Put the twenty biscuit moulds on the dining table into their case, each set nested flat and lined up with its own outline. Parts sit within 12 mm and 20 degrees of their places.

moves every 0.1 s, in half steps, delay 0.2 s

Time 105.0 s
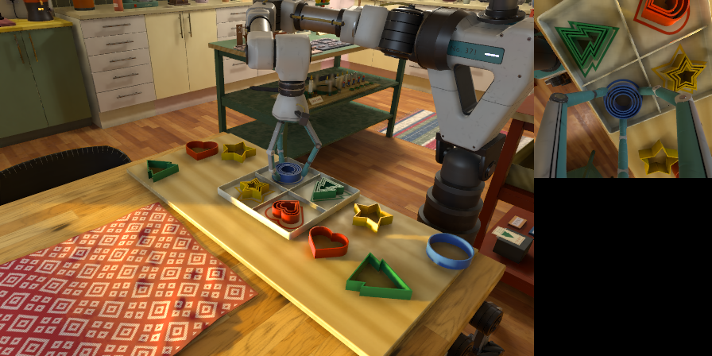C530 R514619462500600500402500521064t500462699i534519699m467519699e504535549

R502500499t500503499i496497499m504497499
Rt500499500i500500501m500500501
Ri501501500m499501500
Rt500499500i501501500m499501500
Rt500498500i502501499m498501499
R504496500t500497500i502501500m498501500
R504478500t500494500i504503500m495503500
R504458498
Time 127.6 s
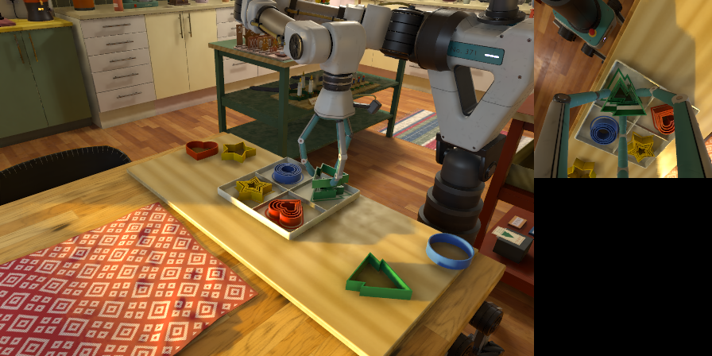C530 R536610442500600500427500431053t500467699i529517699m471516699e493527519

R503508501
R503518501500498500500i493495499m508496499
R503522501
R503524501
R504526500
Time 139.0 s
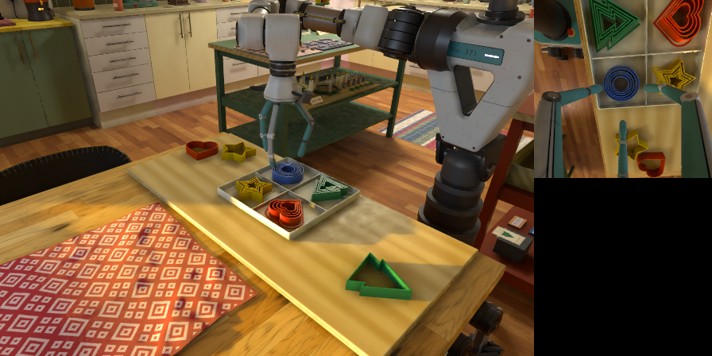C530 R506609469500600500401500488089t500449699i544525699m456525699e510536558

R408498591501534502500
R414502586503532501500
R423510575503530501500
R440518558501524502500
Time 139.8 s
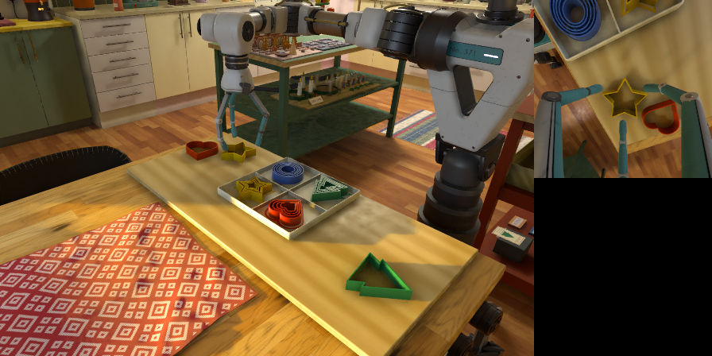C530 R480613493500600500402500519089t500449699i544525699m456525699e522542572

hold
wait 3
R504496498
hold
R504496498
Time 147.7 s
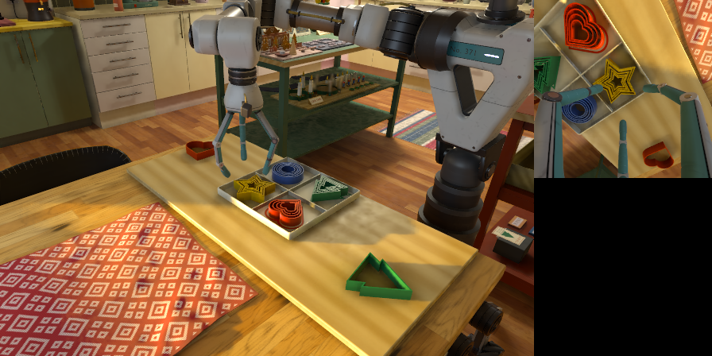C530 R485609453501600501415500553087t500450699i543525699m457525699e500531541

R445498581501614502500
R446496583501614502500
R446496583501614502500
R445498581501614502500
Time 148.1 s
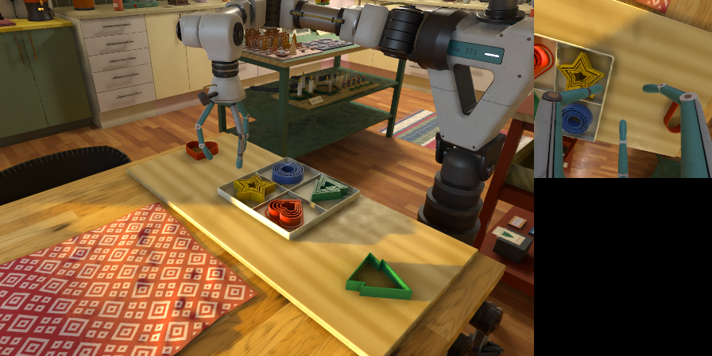C530 R475609467501600500468500595087t500450699i543525699m457525699e505534552

R445498581501614502500
R445496581501614502500
R447498581501612502500e525508533
R452502577501606502500e519504525
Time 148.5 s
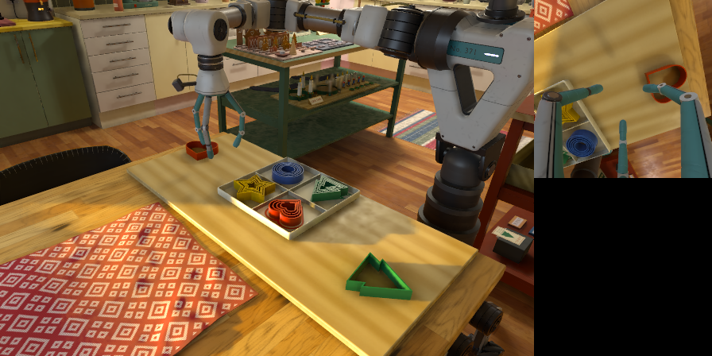C530 R465609481501600500535500594087t500450699i543525699m457525699e510536559

R457508568501594502500
R466518553501574502500
R477524538503552501500
R489518520502530499500
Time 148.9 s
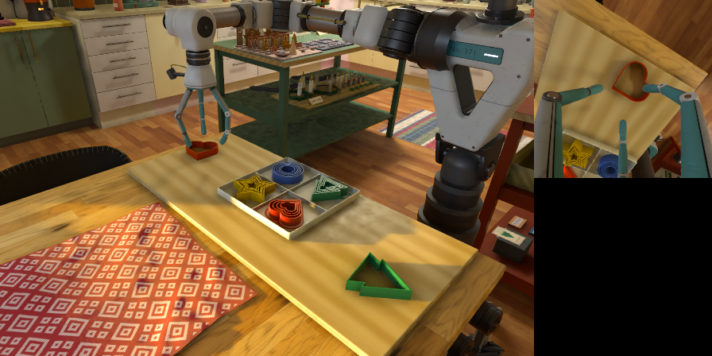C530 R456610493500600499582500557087t500450699i543525699m457525699e514537563

R497508508
hold
hold
hold
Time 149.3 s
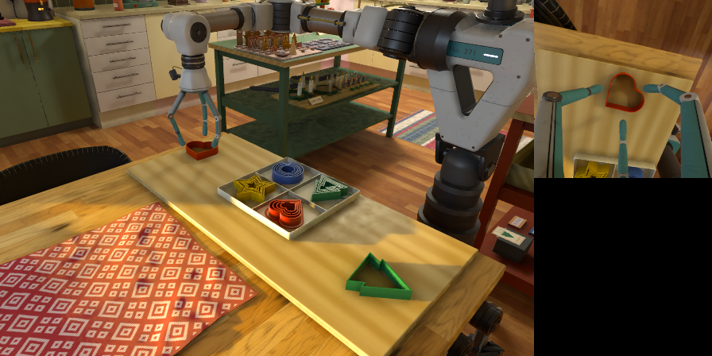C530 R453613497501600500591499541087t500450699i543525699m457525699e514538563

hold
hold
R503496497
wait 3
R502518499t500503500i498499500m502499500
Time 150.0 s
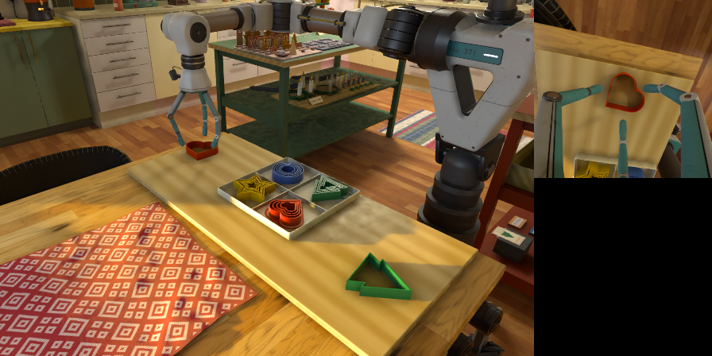C530 R453613497500600500591500541087t500450699i543525699m457525699e513538563

R502538499t500505500i496497500m504497500
R502542499t500505500m504497500
R503530501t500505500i496498500m504498500
R504514498t500505500i495498500m504498500
Rt500505500i495498500m504498500
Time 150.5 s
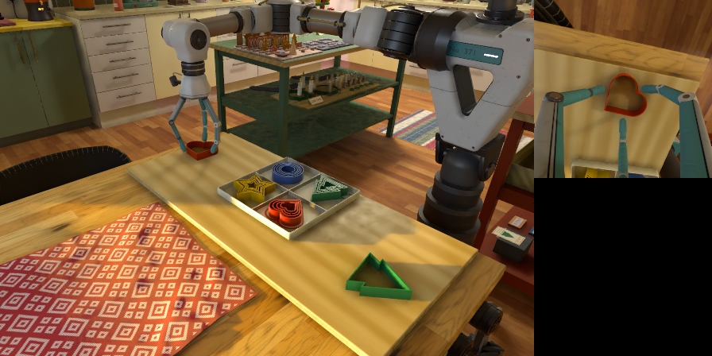C530 R453619497501600500591499541078t500455699i540522700m460522699e513539563

Rt500505500i496497500m504498500
Rt500505500i496497500m504498500
Rt500505500i496497500m504498500
R503494501t500499500i500499500m504498500
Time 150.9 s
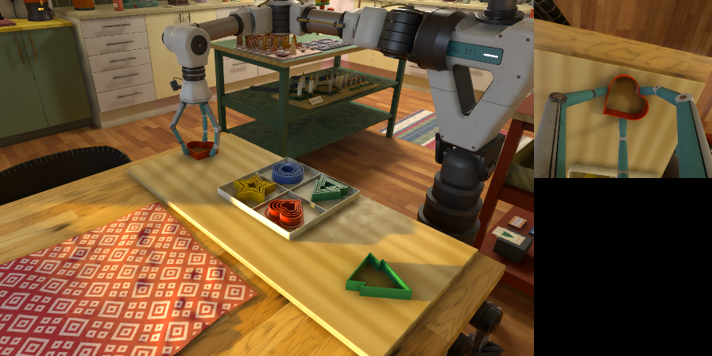C530 R453621497500600500591500541066t500461699i534520700m465520699e513539563

R503482501t500502499i496497499
R504468498501498502500t500507499i490494498m508495499
R509450490501490502500t500509499i489495498
R519442479500480500500t500507499m508495498
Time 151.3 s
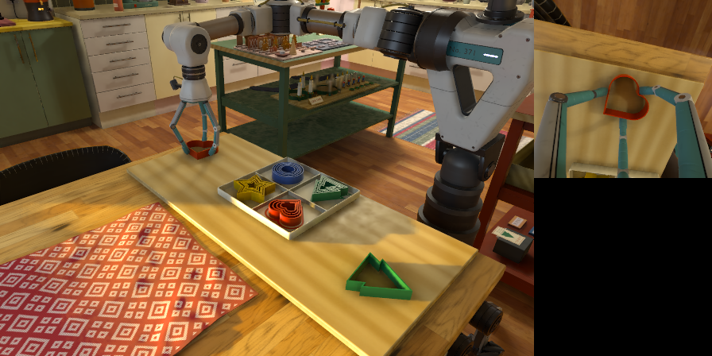C530 R453619497500600500591500541063t500462699i534519699m467519700e513539563

R536446452500458500500
R558458426500434500500i491494498
R577474399500410500500e473478468
R589486381500394500500e465478454
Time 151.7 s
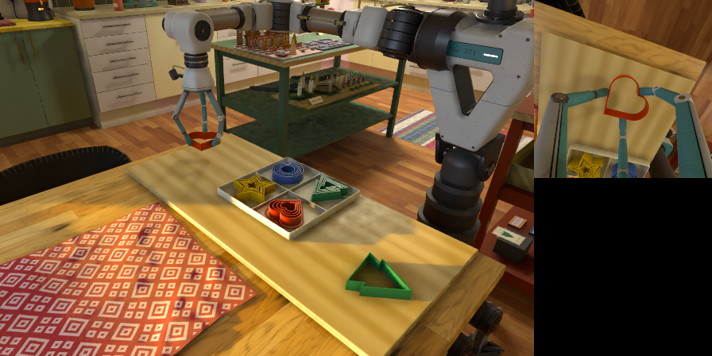C530 R458610490500600500580500560062t500463699i533519699m467519699e512537562

R596494371500386500500e458480442
R601496369499382498500e456478432
R601498369499382498500
R600496367499382498500
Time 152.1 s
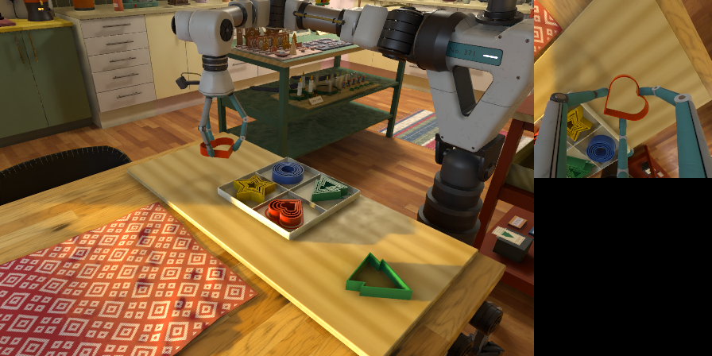C530 R476609466500600501518500598062t500463699i533519699m467519699e506533552

R601500369499382498500
R599500368499382498500e453484394
R601498369499382498500e458480383
R598496370498382501500e464482377
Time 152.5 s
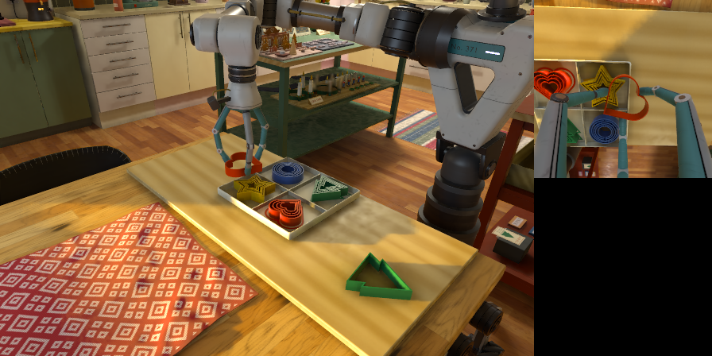C530 R491609447500600501458499591062t500463699i533519699m467519699e497530535

R591498380498392501500e472486382
R580502397499406498500m508497498
R560506425499432498500
R540510451499454498500
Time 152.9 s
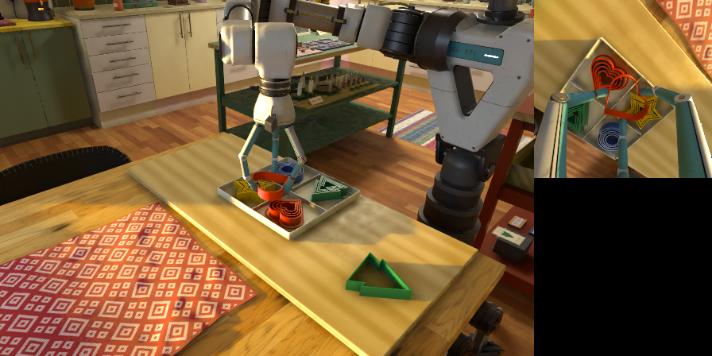C530 R507609426500600501411499546062t500463699i533519699m467519699e492526512

R520508474
R509504490498490501500
hold
hold
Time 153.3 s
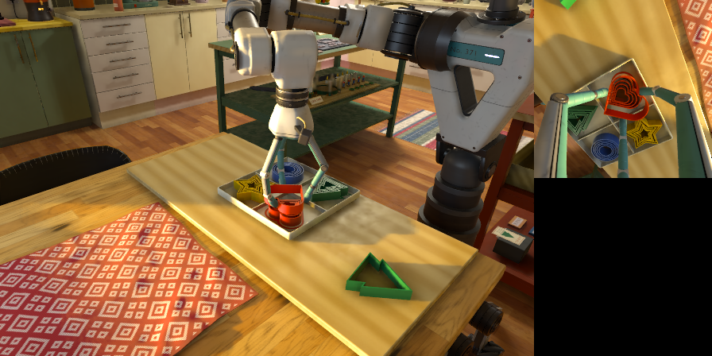C530 R512611420500600500404500527062t500464699i533519699m467519699e491527505

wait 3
R503498501
hold
hold
R504508500
R507516501
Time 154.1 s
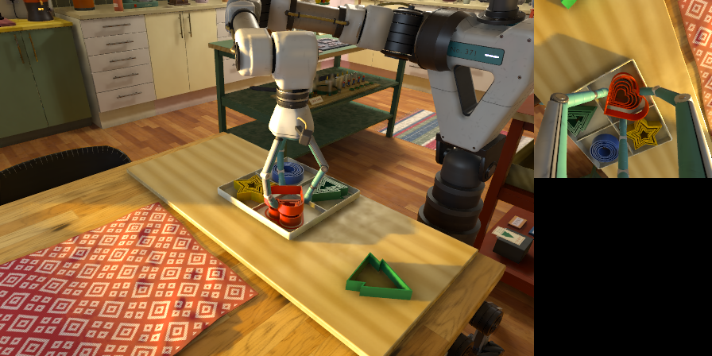C530 R512611420500600500404500527062t500464699i533519699m467519699e491527506

R507522501
R504522500
R504526498
R504528500
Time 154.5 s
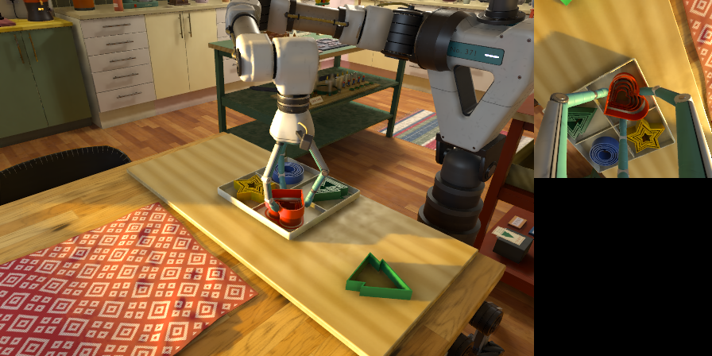C530 R512615420500600500404500527062t500464699i533519699m467519699e491529505

R504524500499500498500
R503516501
hold
hold
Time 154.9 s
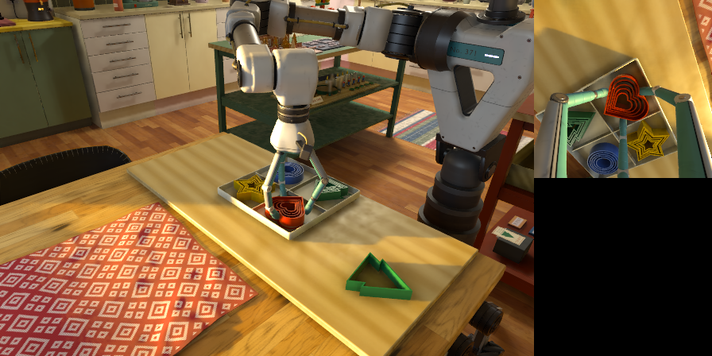C530 R513619420501600500404501527062t500464699i533519699m467519699e491531505

R502500499
hold
Ri492494498m508495499
hold
Rt500503500i496497500m504498500
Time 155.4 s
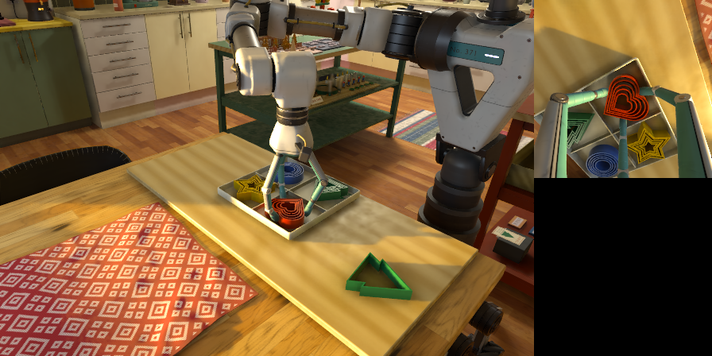C530 R512619420501600500404501527063t500463699i534519699m467519699e491531505

Rt500501500i500501500m500501500
R504500500t500499500i501501500m499501500
Rt500498500i501501500m499501500
Rt500497500i501501500m498501500
R502498499t500497500i502501500m497501500
R502488499t500493500i506503500m494503500
R502468499t500493500
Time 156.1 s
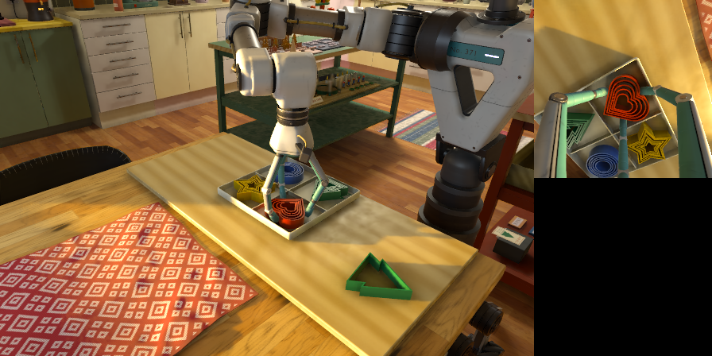C530 R513620420501600500404501527068t500460699i535521699m465521699e491532505

R505450496
R511442489501496502500
R523450471501488502500e502474473
R538466445500480500500m499500500e502478438
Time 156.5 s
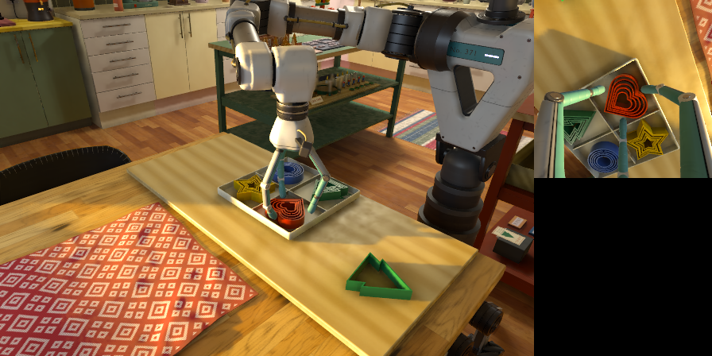C530 R513615420501600500404501527080t500453699i540523699m460523699e491529505

R556482422500472500500
R569492402500464500500
R578496391500458500500
R582496385500456500500
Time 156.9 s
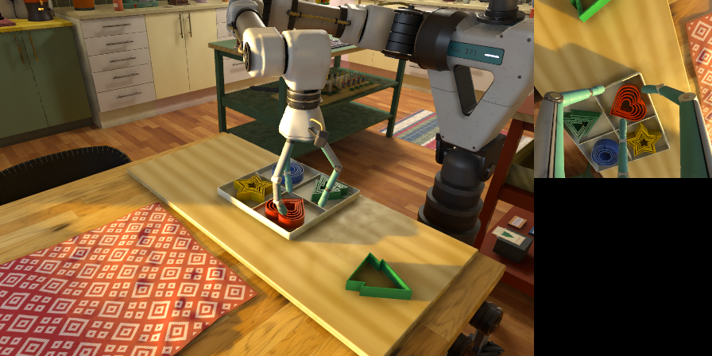C530 R521609408500600500401500512080t500453699i540523699m460523699e492526491

R581498384500456500500e530502368
R582498385498456501500e537504372
R579502389498458501500e543504380
R574506397498460501500
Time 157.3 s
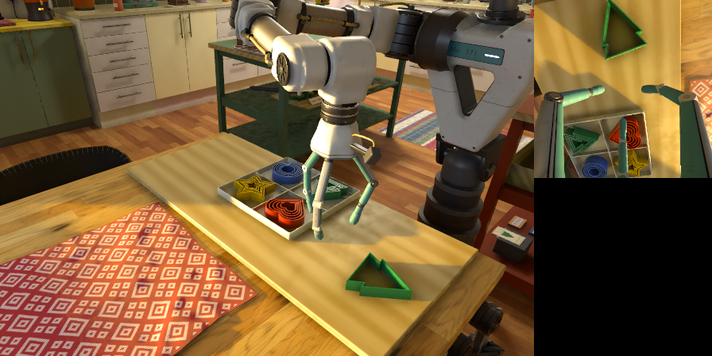C530 R533609391501600501401501489080t500453699i540523699m460523699e497526468

R562514415498468501500
R545522438498476501500
R529524462498486501500
R516516480498492501500
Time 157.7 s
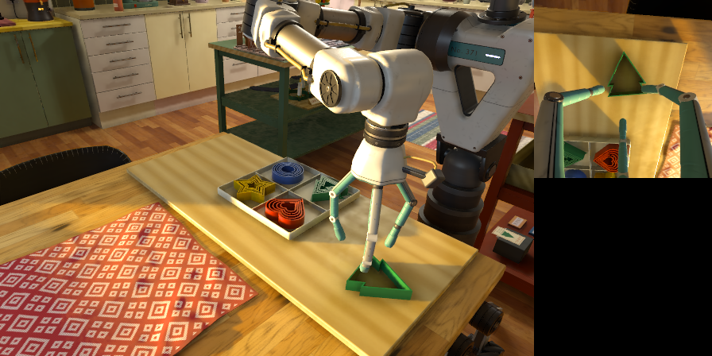C530 R545611374500600501406500467080t500453699i540523699m460523699e505528451

hold
hold
R503498501
hold
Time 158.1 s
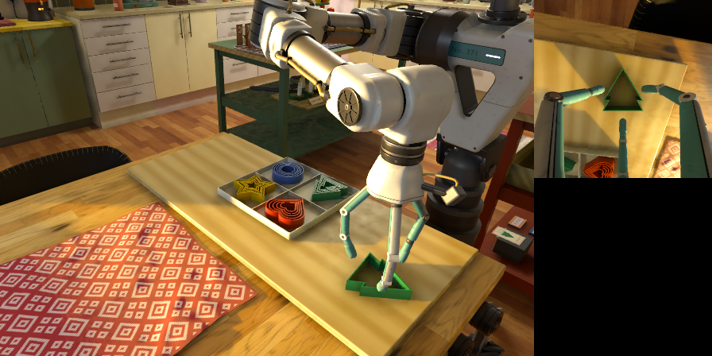C530 R548614371500600500407500462080t500453699i540523699m460523699e506529449

R503500501t500503500i498499500m503499500
R502514499t500504500i495497500m505498500
R502526499t500507499i491494499m509495499
R502530499t500501500i499499500m501499500
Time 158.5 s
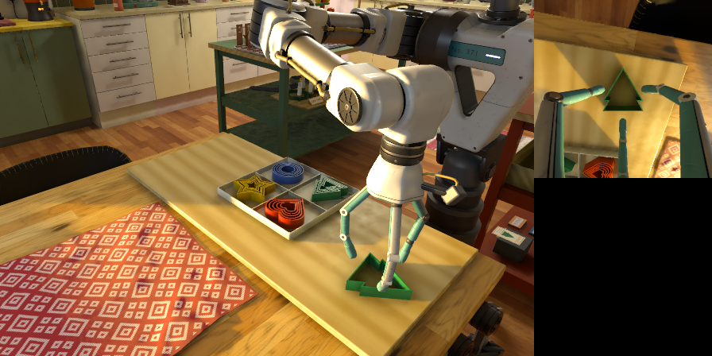C530 R548614371500600500407500462075t500456699i539522699m462522699e506529449

R502524499m497501501
Ri504503501m496502501
hold
hold
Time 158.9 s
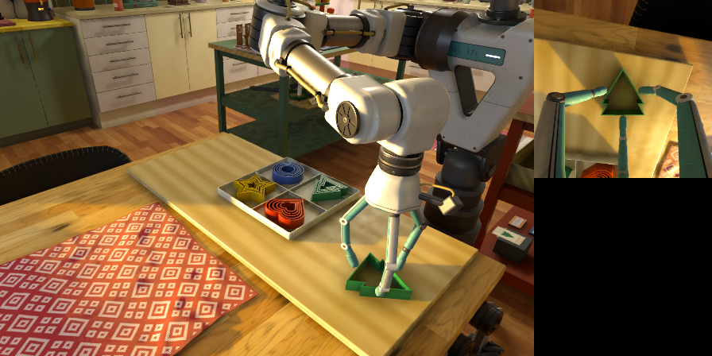C530 R547619371500600500407500462072t500457699i537521699m463521700e506532448

hold
R503500501t500505501i496497500m504498500
hold
Rt500505500i495497500m505498500
R502500499t500506500i495498500m505497500
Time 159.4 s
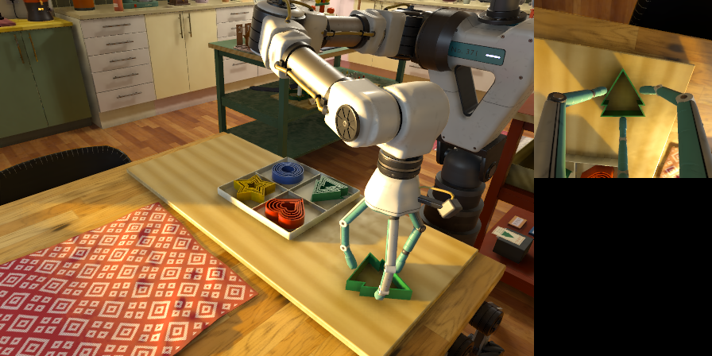C530 R547619371500600500407500462065t500461700i534520700m466520700e506532448

Ri495497500
R502496499t500503499i495497499m504497499
R502484499t500507498i490494498m510494498
R503470501500502500500
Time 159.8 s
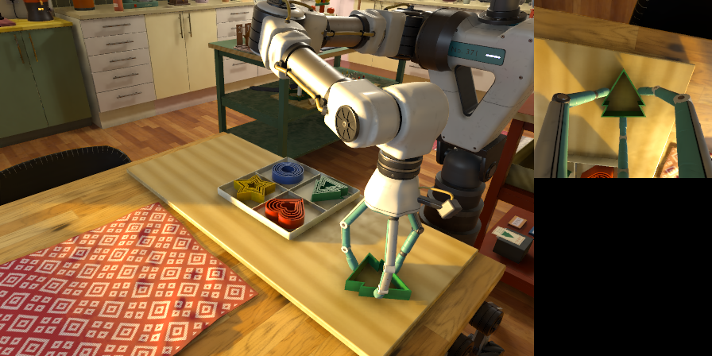C530 R547619371500600500407500462062t500463700i533519700m467519700e506532448

R502452510500508500500
R501444523500516500500
R497448549500534500500i491494498m509495498
R492458579500552500500t500506499
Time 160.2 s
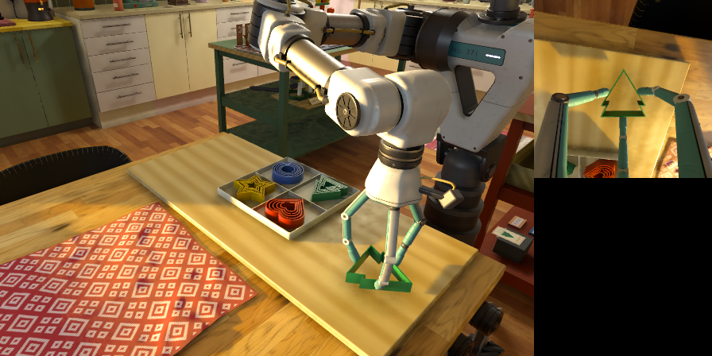C530 R547612373500600500405500468061t500464699i532519700m468519700e505529450

R486474608502572499500e462470592
R484486628502586499500
R484494637502594499500
R483498641500598500500
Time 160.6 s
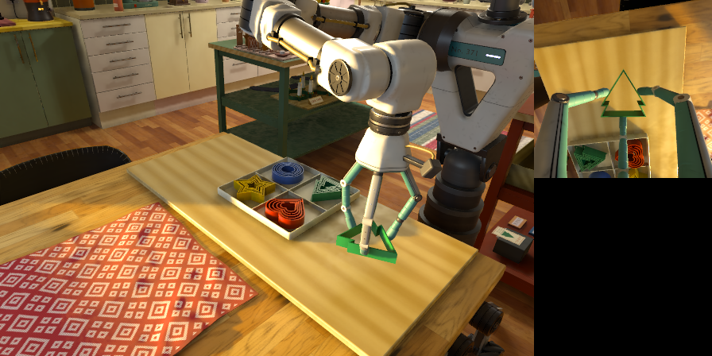C530 R544608392500600500401500510061t500464699i533519700m468519699e499523464

R483498641502598499500
R484498643502598499500e482488638
R485498641502598499500
R484498639502596499500
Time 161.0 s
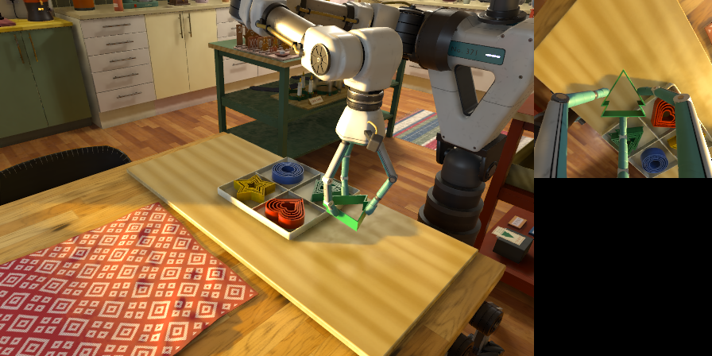C530 R540607416500600499423501563061t500464699i533519700m468519699e493521487

R486500627502588499500
R488504611502578499500
R493508581503558501500
R497510551503538501500e509508557
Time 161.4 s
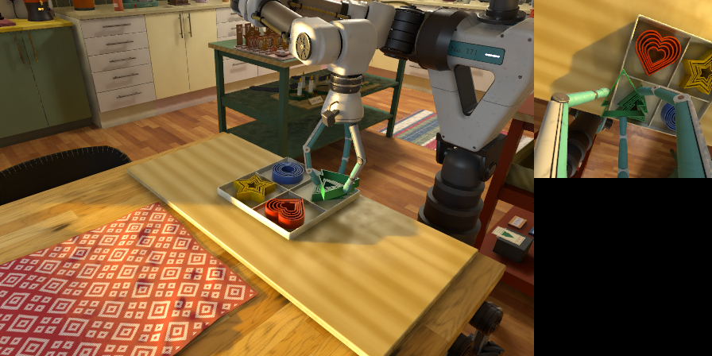C530 R537608436500600499459501591061t500464699i533519700m468519699e493521512

R499508524e505502528
hold
R503498501502502499500
hold
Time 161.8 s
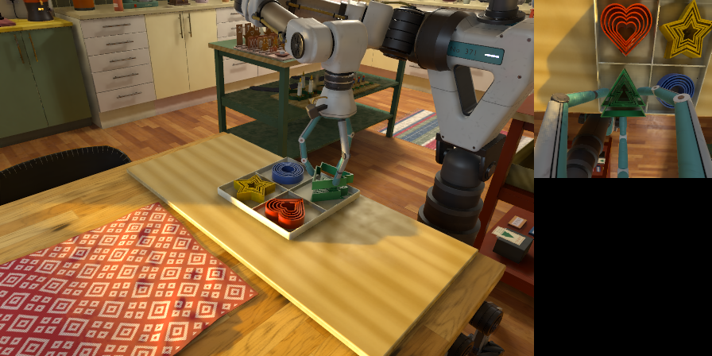C530 R536610442500600500475500597061t500464699i533518700m468519699e494522518

hold
hold
R501508497501500502500
R501518497
R501524497
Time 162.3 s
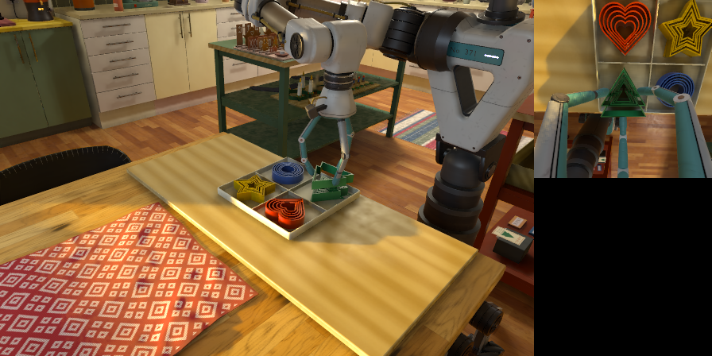C530 R536609443500600500475500597061t500464699i533518700m468519699e494522518

R503524497
R502524499
R502526499
R503524501
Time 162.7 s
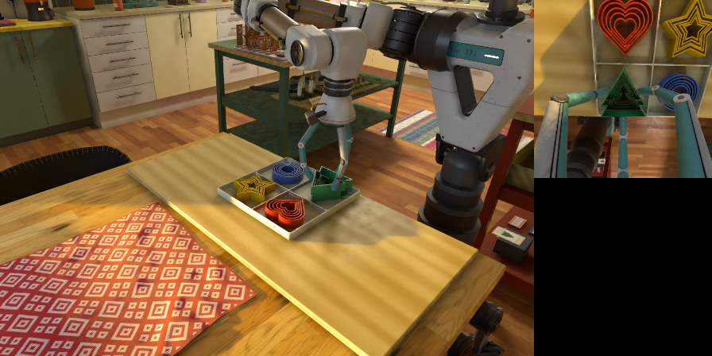C530 R536614442500600501475499597061t500464699i533518700m468519699e493524517

R503518501
hold
R502502499
hold
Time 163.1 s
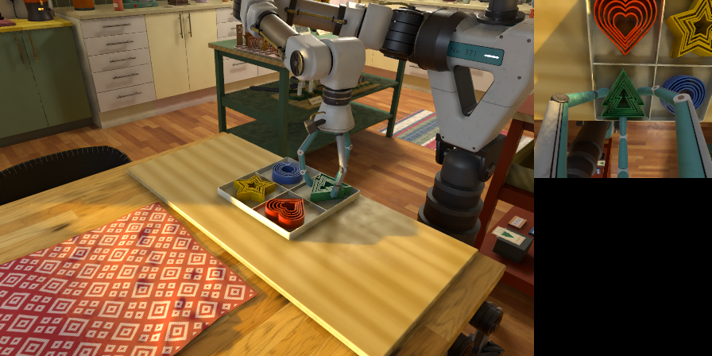C530 R536618442500600501475499597061t500464699i533518700m468519699e493526516

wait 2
Rt500504500i493496499m507497499
R502500499t500502500i498499500m502499500
Rt500499500i501500500m499500500
Ri501501500m499501500
Rt500498500i501501500m498501500
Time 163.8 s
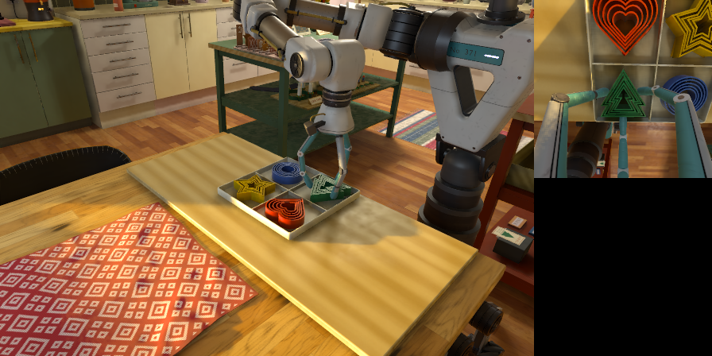C530 R536618442500600501475499597064t500462700i534519700m466520700e493526516

R504496498t500498500i502501500m498501500
R504484500t500496500i503502500m497502500
R502466499m498501500
R498436494e510468518
R490410487
